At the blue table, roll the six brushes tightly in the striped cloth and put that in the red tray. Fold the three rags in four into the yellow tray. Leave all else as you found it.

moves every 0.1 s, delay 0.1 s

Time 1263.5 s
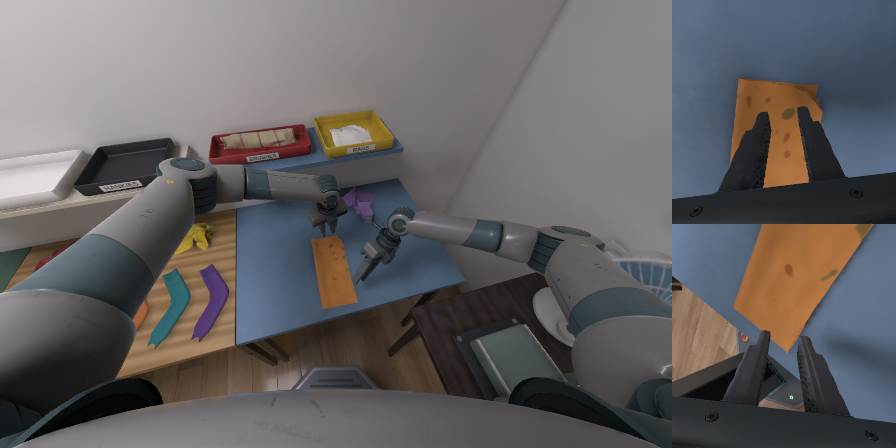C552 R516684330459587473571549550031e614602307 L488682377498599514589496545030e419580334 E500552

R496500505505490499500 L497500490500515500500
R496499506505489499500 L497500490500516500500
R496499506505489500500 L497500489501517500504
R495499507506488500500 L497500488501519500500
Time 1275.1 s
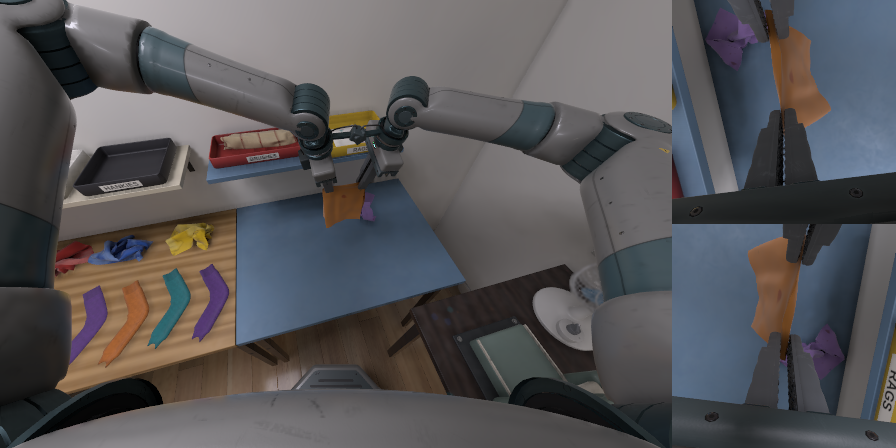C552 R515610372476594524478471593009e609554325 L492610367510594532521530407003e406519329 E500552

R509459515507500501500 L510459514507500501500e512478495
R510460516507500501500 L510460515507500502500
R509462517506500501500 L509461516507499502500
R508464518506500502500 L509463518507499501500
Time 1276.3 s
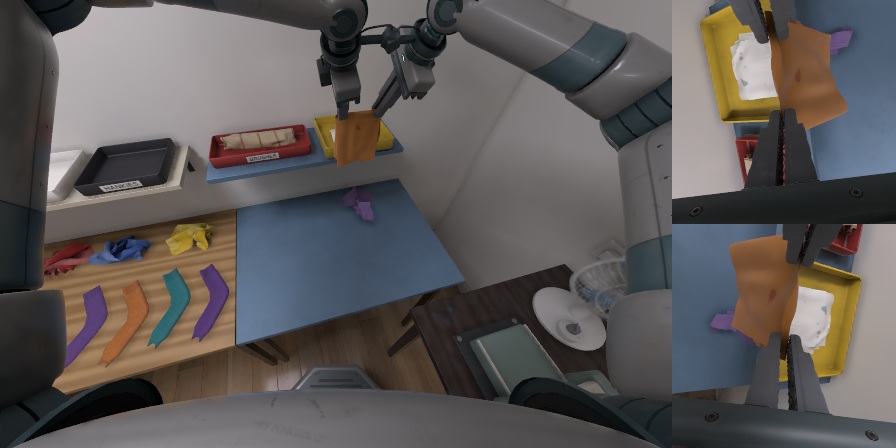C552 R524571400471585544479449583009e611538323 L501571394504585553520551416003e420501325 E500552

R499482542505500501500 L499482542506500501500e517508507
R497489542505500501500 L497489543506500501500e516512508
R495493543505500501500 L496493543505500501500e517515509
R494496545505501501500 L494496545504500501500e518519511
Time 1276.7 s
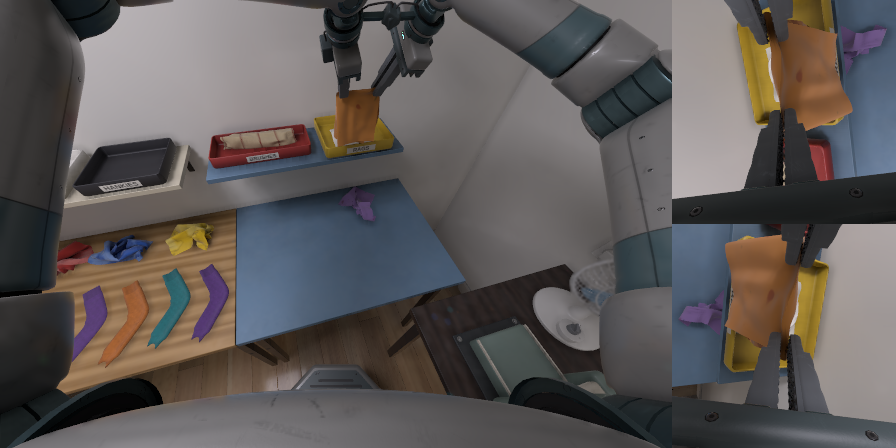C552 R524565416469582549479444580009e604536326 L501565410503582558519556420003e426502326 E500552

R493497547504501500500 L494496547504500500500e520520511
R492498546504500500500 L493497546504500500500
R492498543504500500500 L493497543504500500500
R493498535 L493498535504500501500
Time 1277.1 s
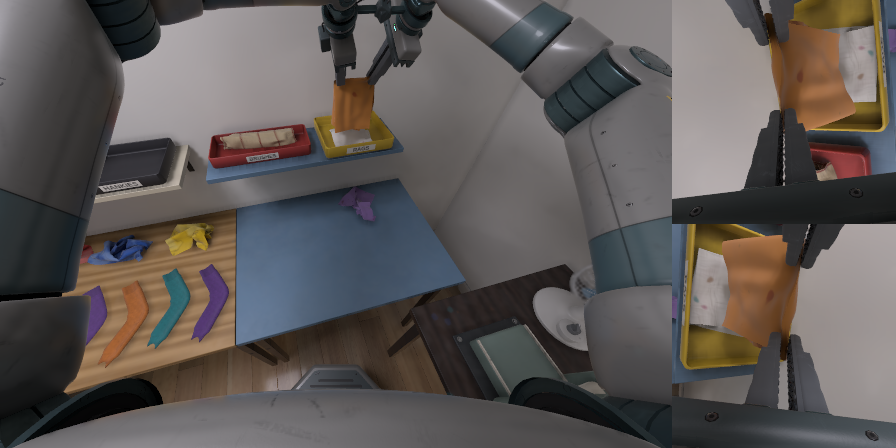C552 R522564433468579552480441578009e592536331 L499564427502580560519559421003e432508329 E500552

R495498526503501500500 L495497527
R497498515 L497498515
hold
hold
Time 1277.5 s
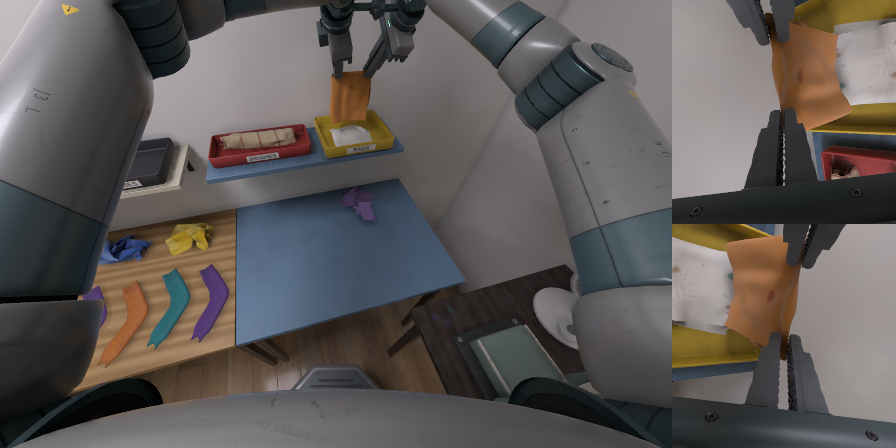C552 R521564443469578554480439577009e582536334 L498564437502578562519561423003e438513331 E500552

hold
hold
hold
hold
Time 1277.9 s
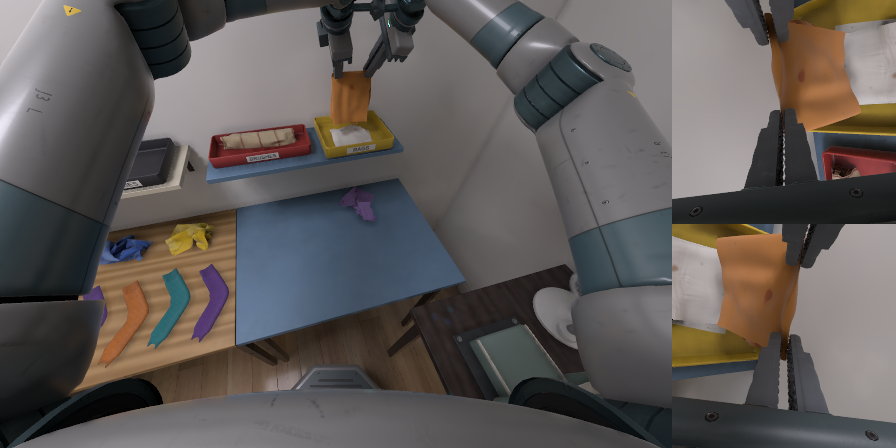C552 R521564443469578554480439576009e582536334 L498564437502578563519561423003e438513332 E500552

R498499498
L498499498
R498498498
hold
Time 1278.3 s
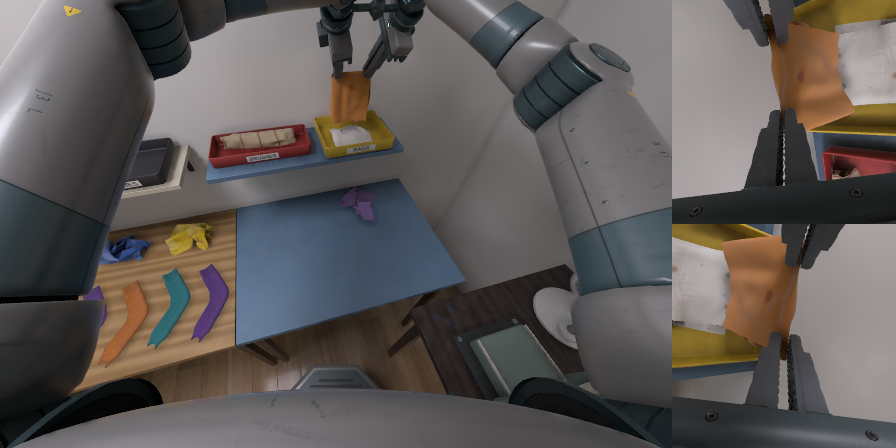C552 R521564443469578554480439577009e581536334 L498564437502578563519561423003e438513332 E500552

hold
R499499498
hold
hold
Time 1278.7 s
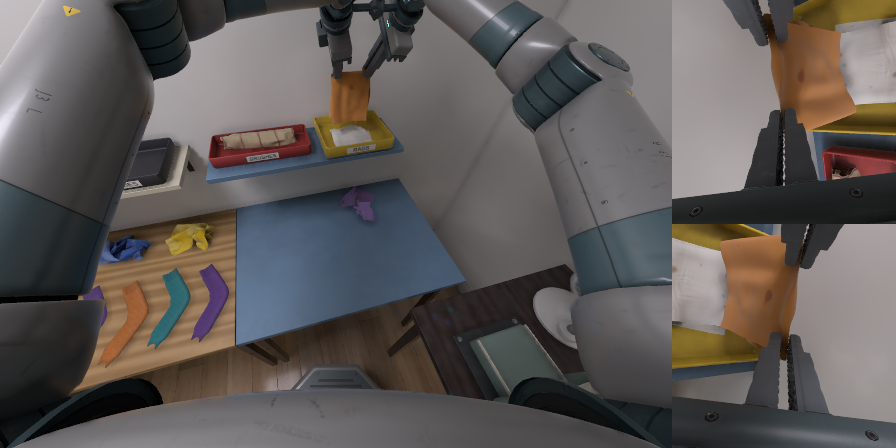C552 R521564443469578554480439576009e581536334 L498564437502578563519561423003e438513332 E500552

hold
hold
hold
hold
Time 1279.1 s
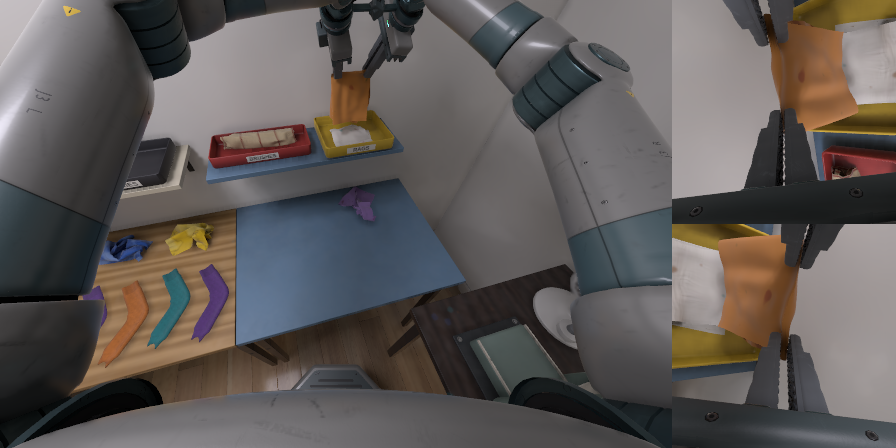C552 R521564443469578554480439576009e581536334 L498564437502578563519561423003e438513332 E500552

R497501505501500501500 L497501505501500500500
R495503512 L495503513502500500500
R493507520502500501500 L493507520503500500500
R492508523503500500500 L492508523504500501500
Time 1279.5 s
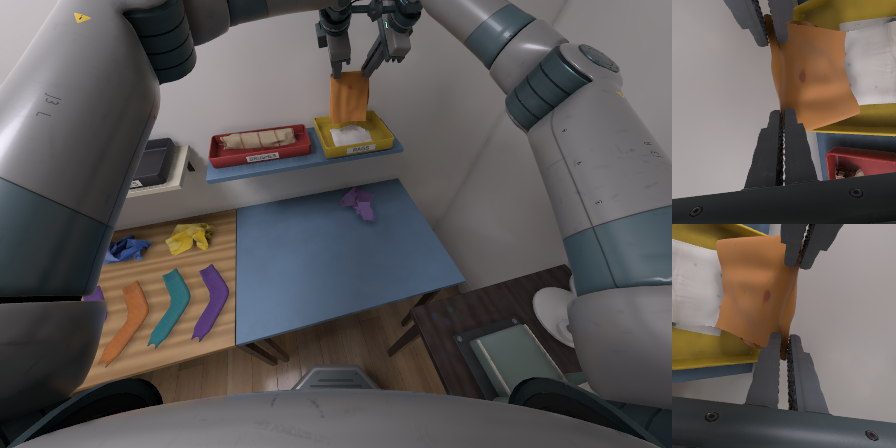C552 R520565446468577555481438576009e579536335 L497565440502577563518562424003e439515332 E500552

R492510521504500500500 L493509522
R494509516504500500500 L495510517503500501500
R497512509503500501500 L496512510503500500500e510514504
R499514504503500501500 L498515504503500500500
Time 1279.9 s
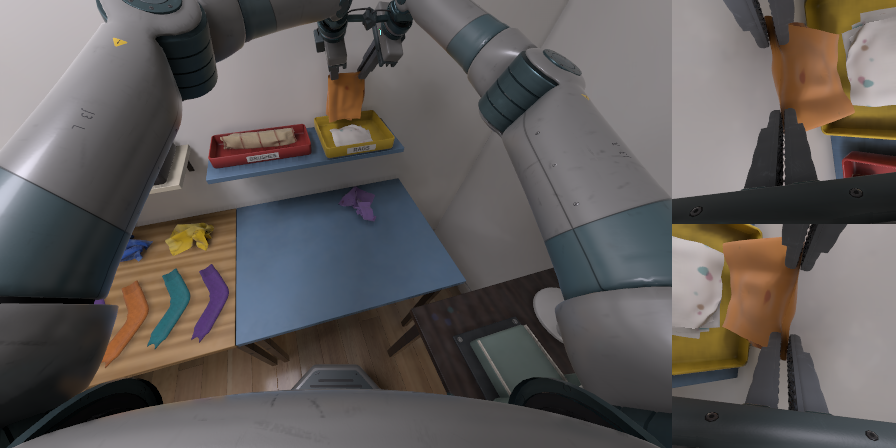C552 R518569454467575558481435574009e570538337 L495569448501575566518565426003e443521334 E500552

R499516501 L498515501503500500500
R499516499 L499515499
R499512496e498507501 L499512497
R500508493e503503500 L500508493
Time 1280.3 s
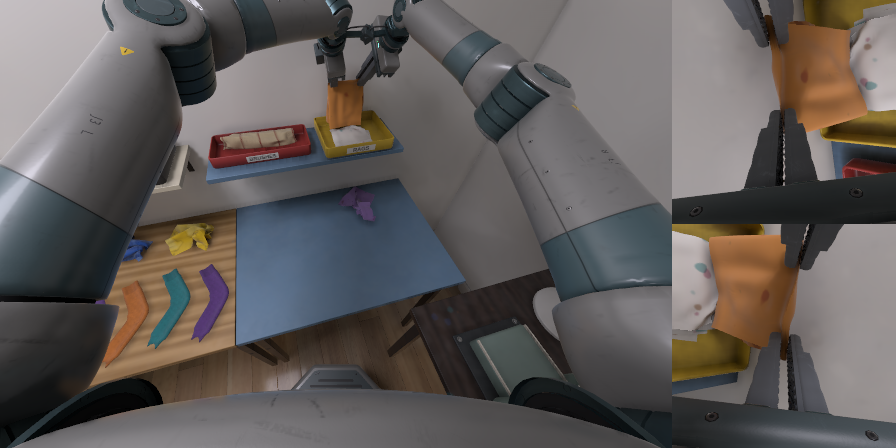C552 R517575456467573559482433572008e570542337 L495575449501573568518567428003e442523335 E500552

R502504489499500500500 L501505489499500500500
R503502485498500500500 L502503486498500500500
R504504482498500499500 L503504483
R504506482498500499500 L503505482498500499500
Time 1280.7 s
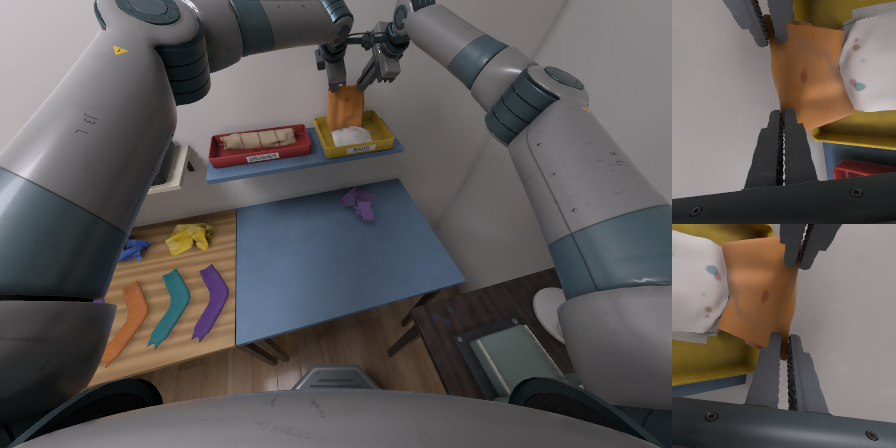C552 R518577452467574558482434573009e575543337 L495577446501574567518566427003e440523335 E500552

R504508481497500499500 L503507482497500499500
R504510480496500499500 L503509481496500499500
R504512479496499499500 L504512479496500499500
R504514478496499499500 L505515477496500499500e497501500
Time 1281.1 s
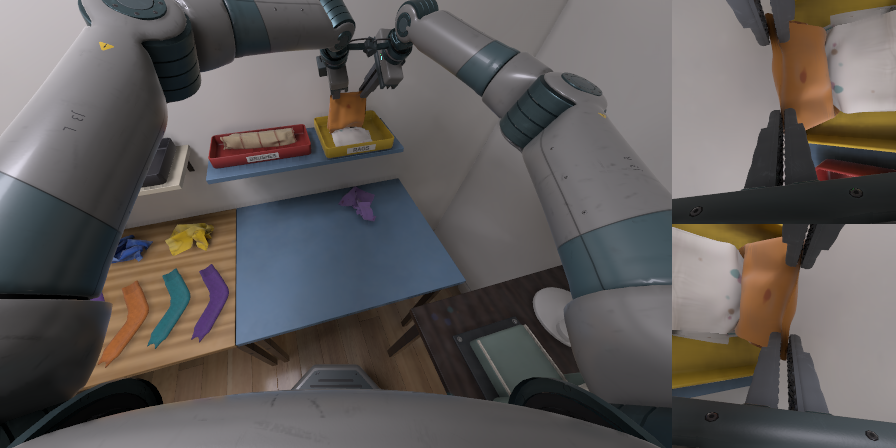C552 R520581446468577556481437575009e582544335 L497580440502577564519563424003e437522334 E500552

R505516477496500499500 L505517477496500499500
R505519477496500499500 L504519477496500499500
R505521477495500499500 L504521478495500499500
R504522478494500499500 L504522478495500499500
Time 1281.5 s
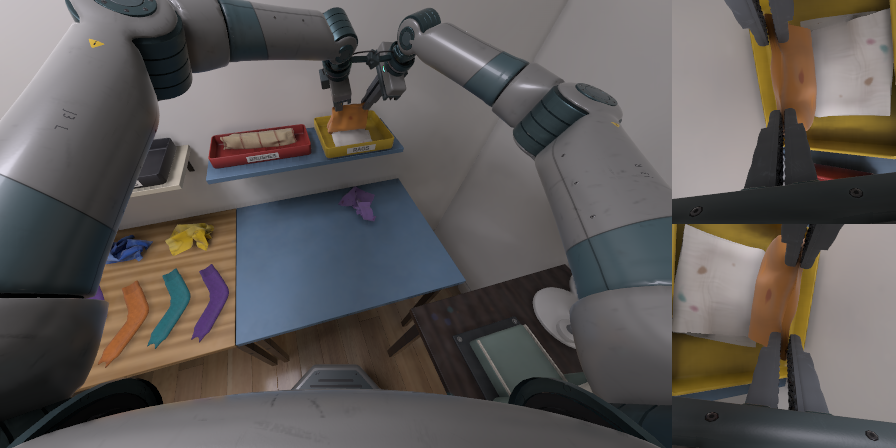C552 R522587439469579552480441578009e588547334 L499587433503580561519559422003e434521334 E500552

R504521480494500499500 L504522480494500499500
R503521482495500499500 L503521482495500499500
R503520484495500499500 L502520485495500499500
R502518487496500498500 L501518487496500499500
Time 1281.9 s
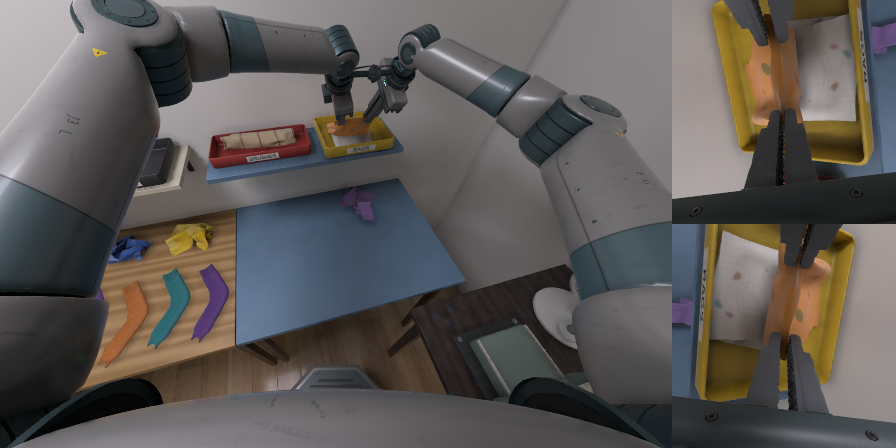C552 R523595432470583547479446582009e593551332 L500595426504583555520553418003e433524335 E500552

R502516490496500499500e498503501 L501516489496500499500
R500515491497499499500e497504501 L501515491497500499500e503509502
R500511493498500499500 L500512493498500499500
R500508494498500499500 L500509494498500499500
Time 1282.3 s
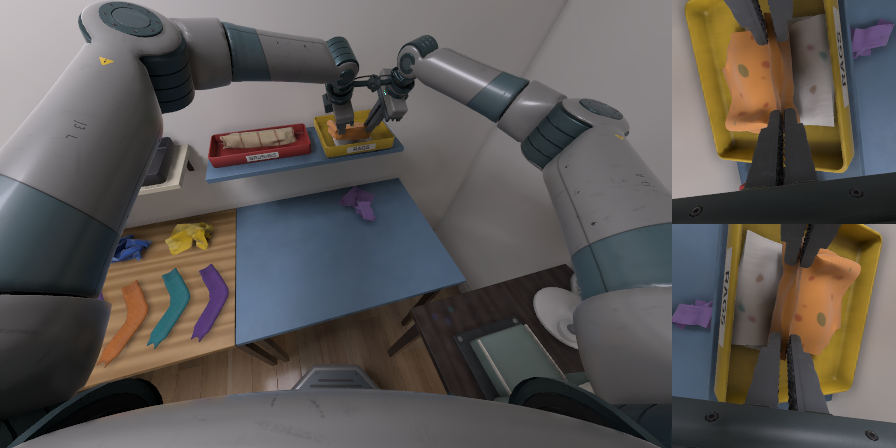C552 R524601429471586543478451584009e594552332 L501601423504586551521549416003e432526335 E500552

R500505495
R499502497
hold
hold
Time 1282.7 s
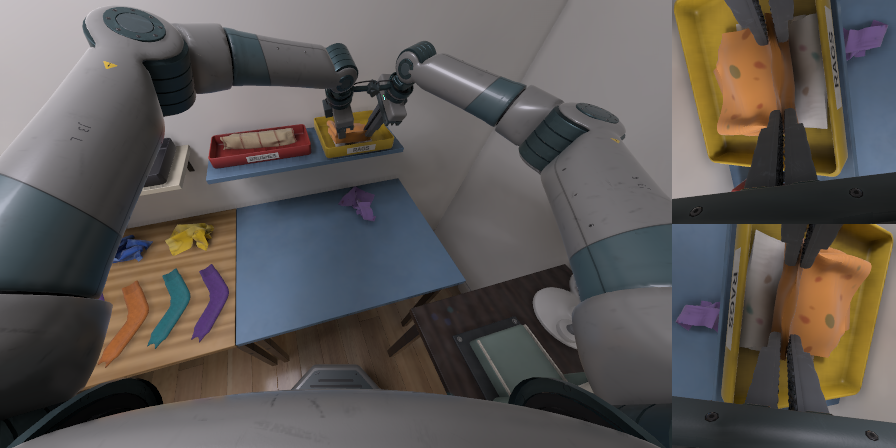C552 R524604428471586542478452585009e594554332 L501604422505587550521548415003e432527336 E500552

R500501495 L500501495
R501503492 L501503492
R502504490 L501505490
R502503491 L501504490
R501502493 L501502493
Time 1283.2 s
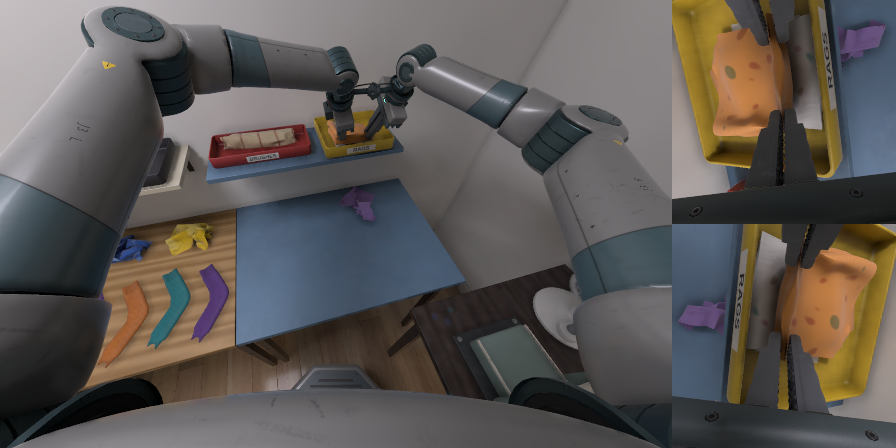C552 R525605426471586542478452585009e596554331 L502605420505586550521548415003e431527336 E500552

L500500496
hold
hold
R499498500500500500510 L499499500500500500510
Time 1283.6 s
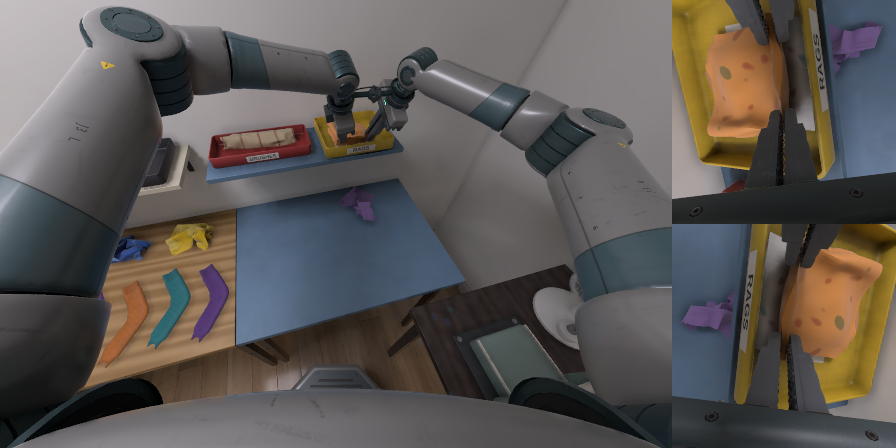C552 R525606425471586542478452585009e597555330 L502606419505586550521548415003e431527336 E500552

R498497502500500500511 L498498501501500500517
R498497503 L498497503
R497497504500500500506 L498497504500500500506
R498496503 L498496504
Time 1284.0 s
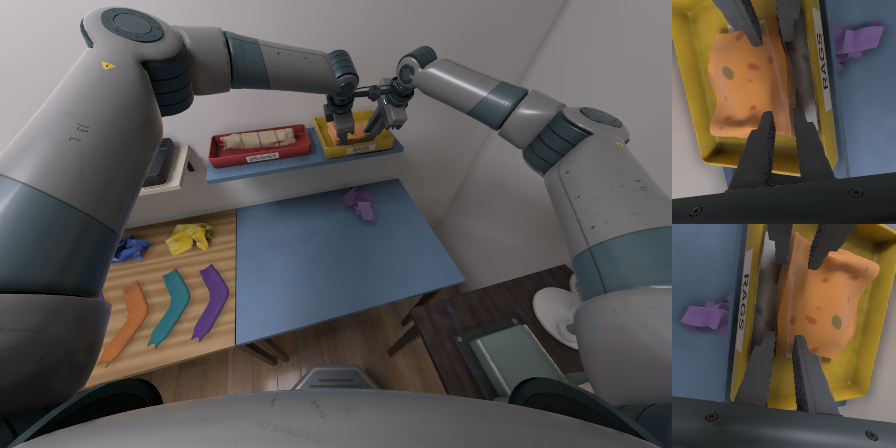C552 R525605426471586541478452585026e596555331 L502605420505586551521549415027e431528336 E500552

R499495502 L498496502
R499494499 L499494499
R500493497 L499493497
R500490494 L500490494
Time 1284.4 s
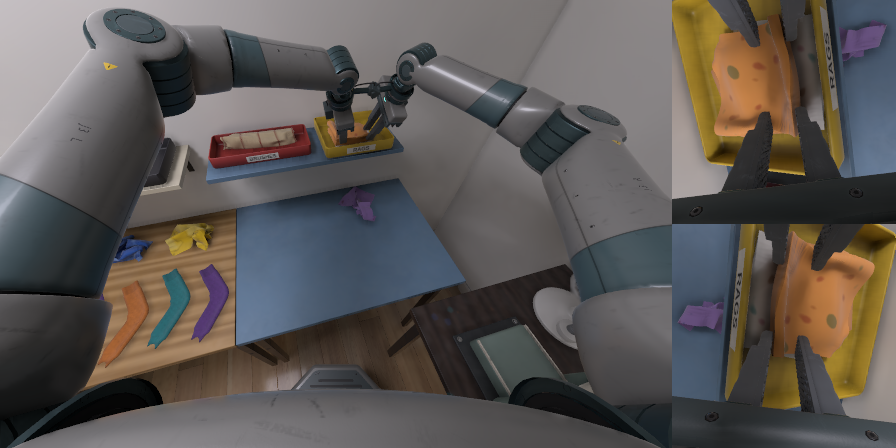C552 R524604427471586541479452585026e595554331 L502604421505586550521548415026e432528336 E500552

R501488493 L500489492
R501486491 L501487491
R502485491 L501485490
R502481490 L502480490e501489497
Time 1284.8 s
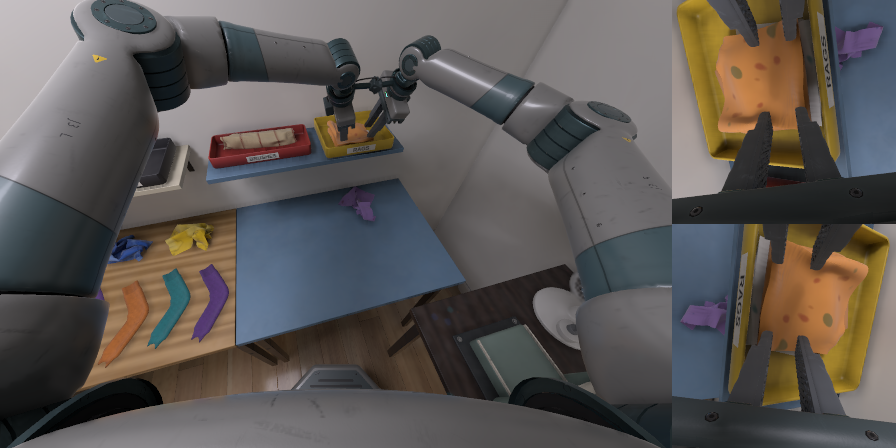C552 R525600425471586542479452585026e597553331 L502600419505586550521548415026e431525335 E500552

R501476489 L502475489e501486496
R502470488499500499500 L502471488499500499500e502485496
R502468487498500499500 L502469487498500499500
R502471488497500499500 L501471488497500499500
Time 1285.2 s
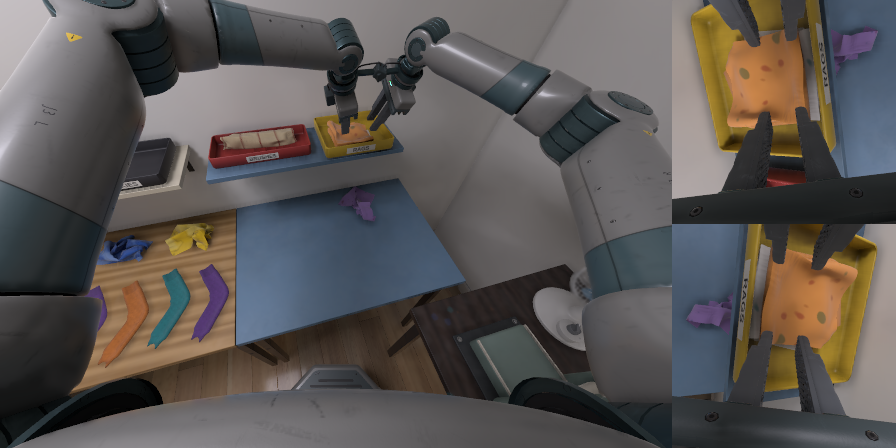C552 R526592421472587541478452585026e599549330 L503592415505587550521548415026e430519334 E500552

R501476490 L501475490
R500485494 L500485494
hold
hold
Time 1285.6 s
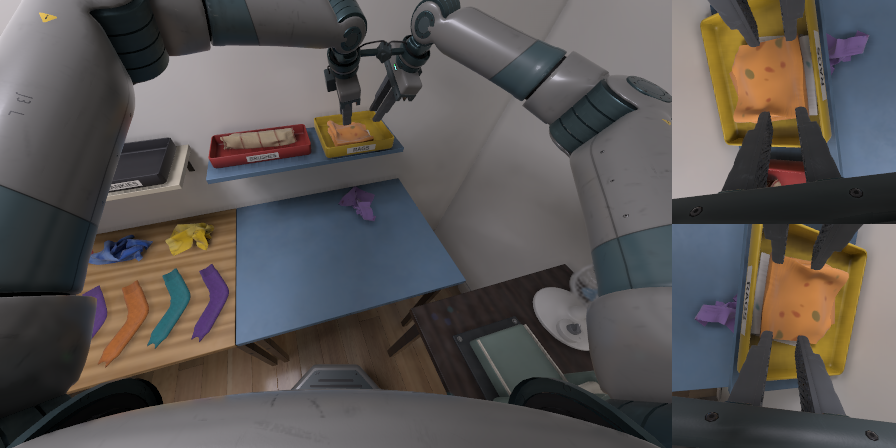C552 R527584419472588539478455586026e599544329 L504584413506588548522545414026e430515332 E500552

hold
R499499498
R500499496 L498499496
R506500488499504500500e507498497 L495499488499501499500
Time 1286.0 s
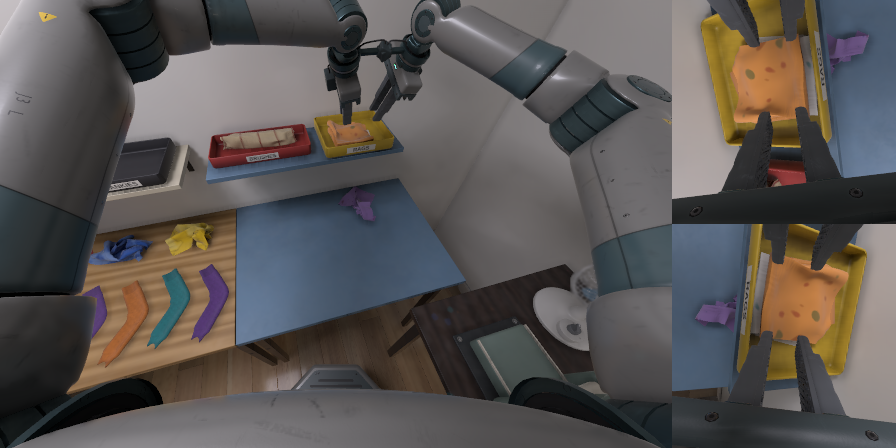C552 R527584419472588539478455586026e599543329 L504584413506588547521545414026e430515332 E500552

R512501479497508500504 L492499478498502498503
R518501469496512501500 L488500467497503496500
R522502462495514501500 L486501460496503495503
R524502459495516501500 L483501456495503495500e463497491
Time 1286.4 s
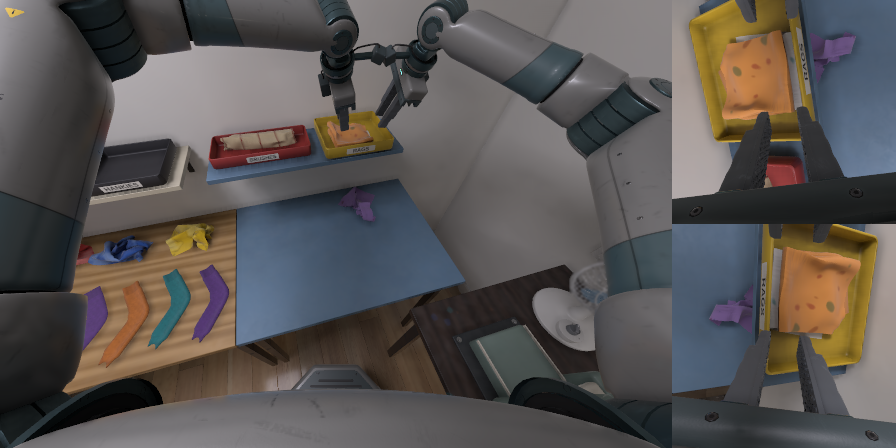C552 R531585411476589539488457590030e605543326 L501585405510589545521543412033e423514331 E500552

R524502461494517501500 L483500456495504495500
R522503467494517501500e517497489 L483500459495504495500
R519502475494516501503 L484501462495504494503
R515503483494515502500 L484502467495504494500
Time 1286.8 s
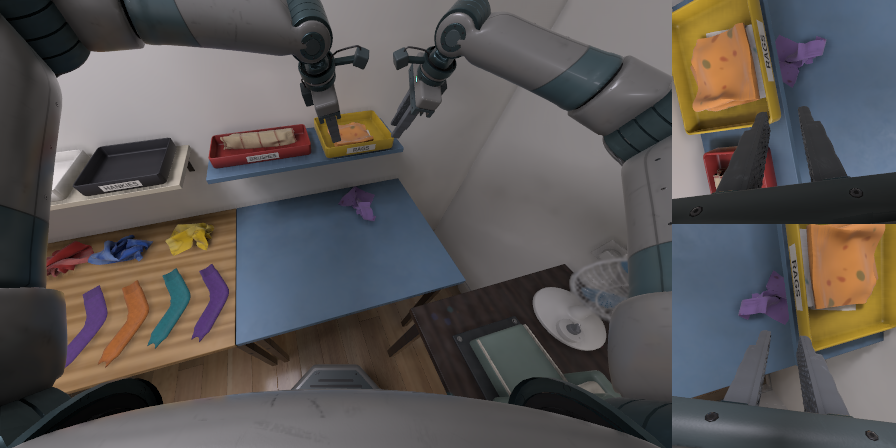C552 R540586399482591537508463593030e615543321 L495584390517590540519537409036e409511327 E500552

R511503489494514503500 L484502471495503494500
R509504492493514504500 L483503474495503494500
R508503493493515506500 L484503474495503493503e468510490
R508503494493515507500 L483503474495503493500
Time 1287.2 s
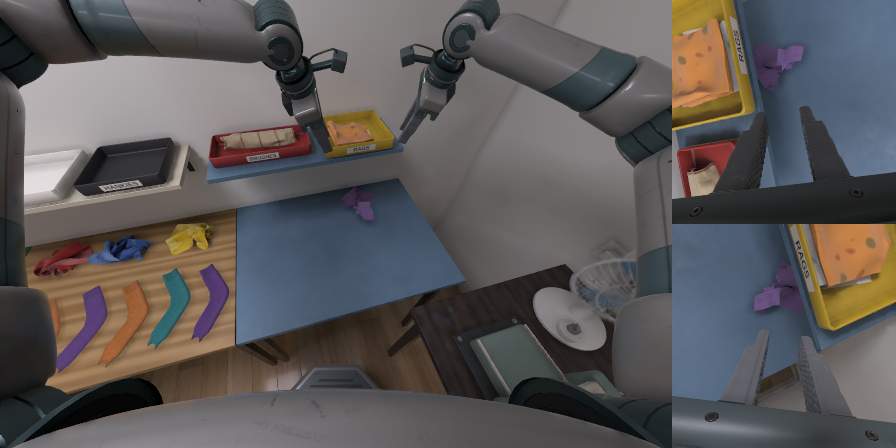C552 R545587395485593533526471592033e618542319 L490586380526590534518530406039e396514324 E500552

R508502494493515508500 L483502474496503493500
R508503494492515510500 L483503474495503493500
R507503494492516511500 L483503476495503492500
R506503495492516512500 L483503477495503492500
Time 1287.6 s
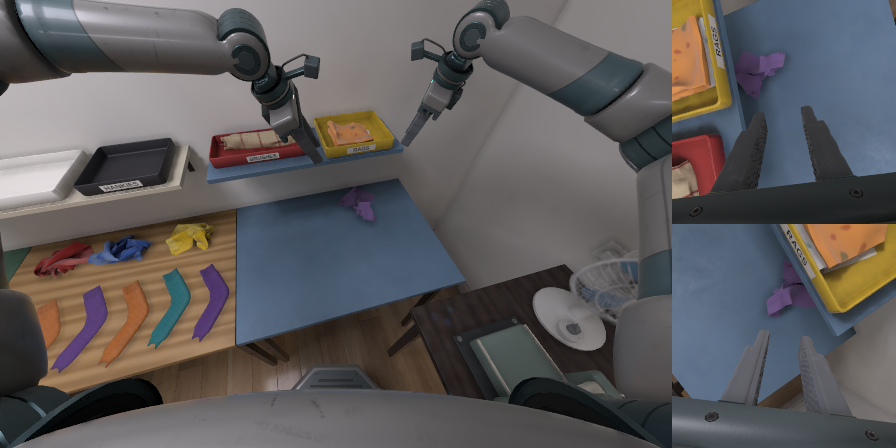C552 R548589393480594528546484587033e620544317 L484587371535589528517523404038e384518319 E500552

R505503495493515512500 L483504477495503492503
R505502496493515512500 L482504477496503492500
R505503496493515513500 L483504478496503492500
R504502496493515513500 L483503479496503492500e473517482
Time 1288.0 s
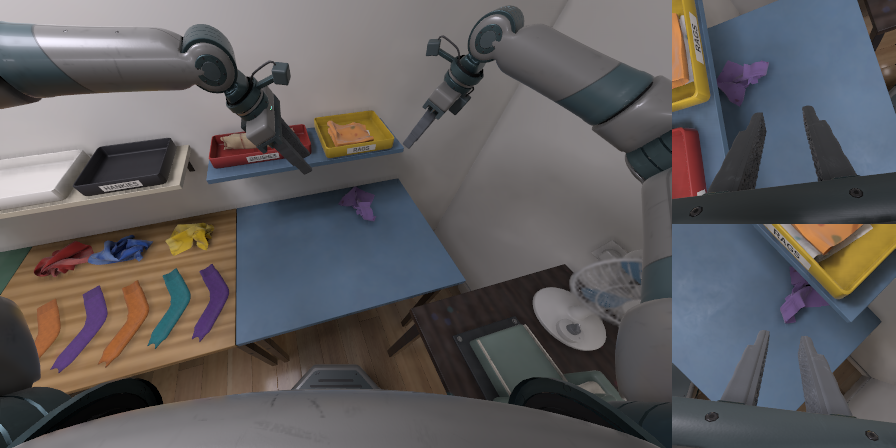C552 R550590392471593524563500577033e624548315 L477589363545587522515516403041e372524313 E500552

R504502497493514513500e510508492 L484503480495503492500e475516482
R503502497493513513500 L485504481495503492500
R504502498493513513500 L486504482496502492503
R504502498494513513500 L486503483496502493500
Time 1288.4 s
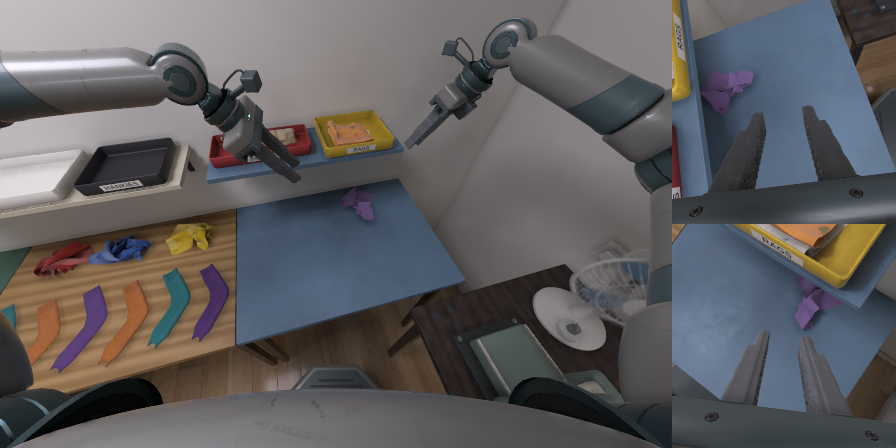C552 R551591391460589522575518564033e628550311 L472590357554583515513510401041e362530306 E500552

R503501498495512512500 L486502483496502494500
R503501497495511511500 L488502485497502494500
R502501498495510510500 L489502485497502494500
R502501498495509509500 L490502487497502495500
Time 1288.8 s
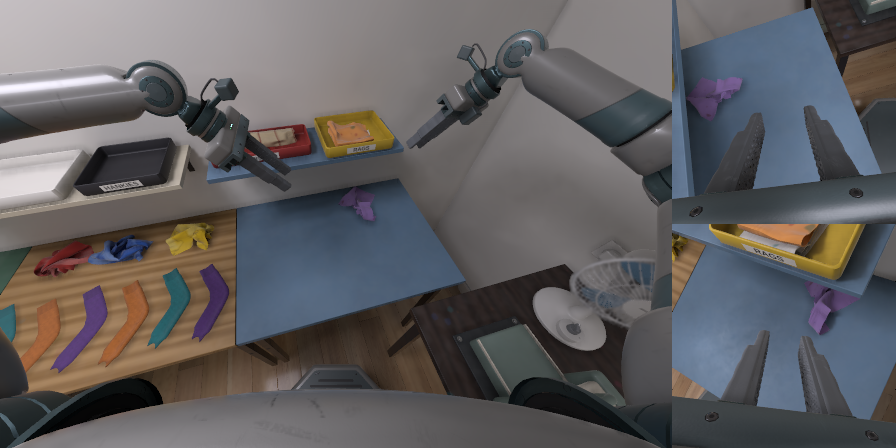C552 R553592391450584522579534551033e632554308 L467591351561579511512504401044e354536299 E500552

R502500499496509508500 L490501489497502496500
R502500499497507507500 L492502490498501496500
R502500498498506505500 L494501492498501497500
L496500494
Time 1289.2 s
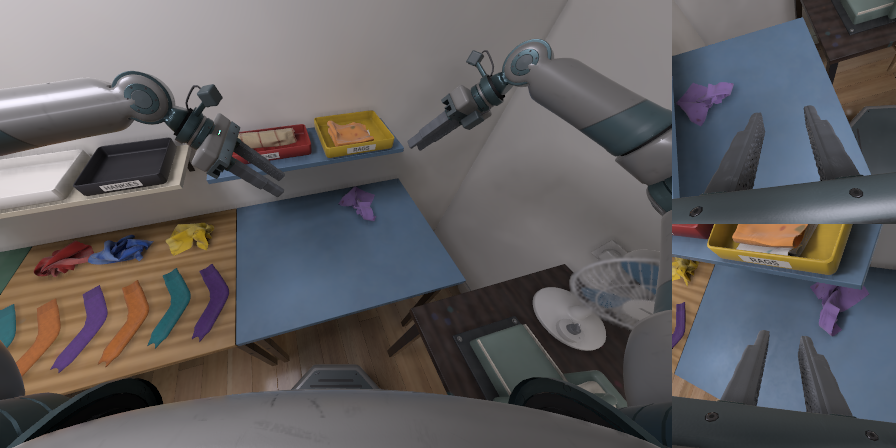C552 R553593391444580524580544540033e635557305 L464592348566575507510501401044e350540294 E500552

R500499498499502501500
R500499499
hold
hold
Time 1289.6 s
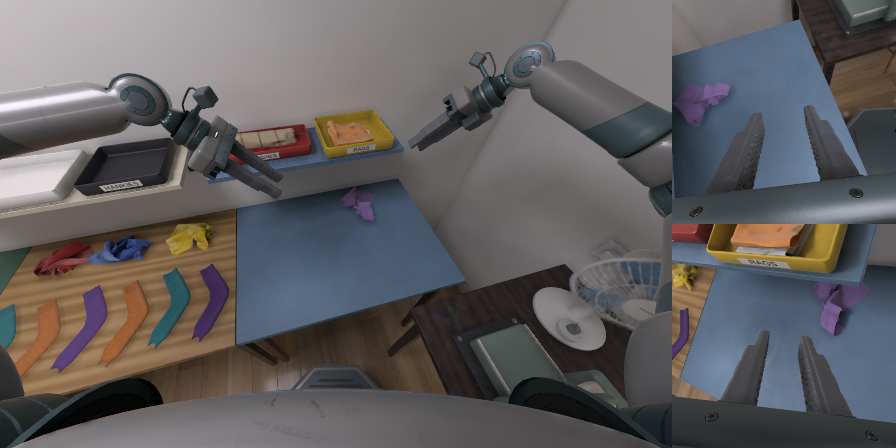C552 R554593391444579524581546538033e635558304 L463592347566575506509500400044e349541293 E500552

hold
hold
L501499498
R501499498
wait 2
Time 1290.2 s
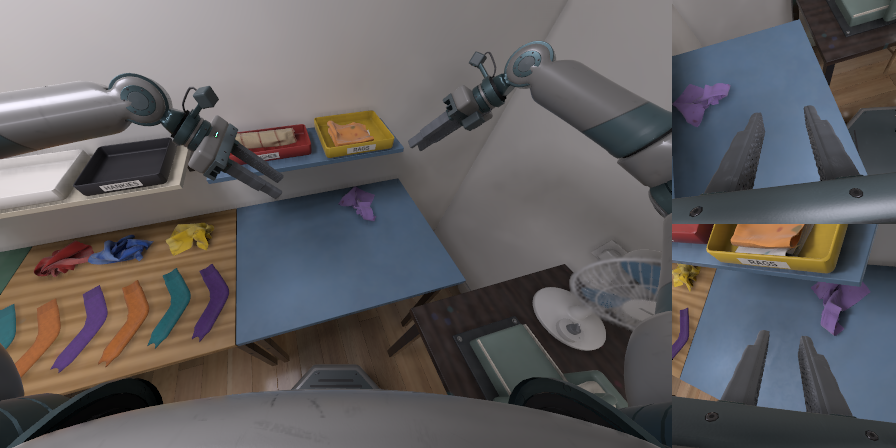C552 R554593391444579524581546538033e635557304 L463592347566575506509500400044e349541293 E500552

R500499499
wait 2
R500500499 L500500499
R500503499e498504502 L500503499e501504502
R500508498e498509502 L501508498e501509502
